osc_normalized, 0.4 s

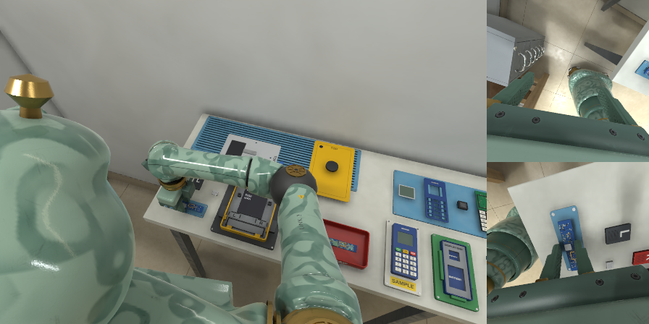R 414 65 27, -1 0 -100, 98 -18 -1, 23. L 388 323 132, 0 0 -100, 0 -100 0, 110. Base. Camera 64 -167 751, 58 9 -81, 14 -99 -1

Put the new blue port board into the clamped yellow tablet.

[0.002, 0.001, -0.001, 0.000, 0.000, 0.000, 0.84, 0.000, 0.000, 0.000, 0.000, 0.000, 0.000, -1.00, 0.000, 0.000, 0.000]
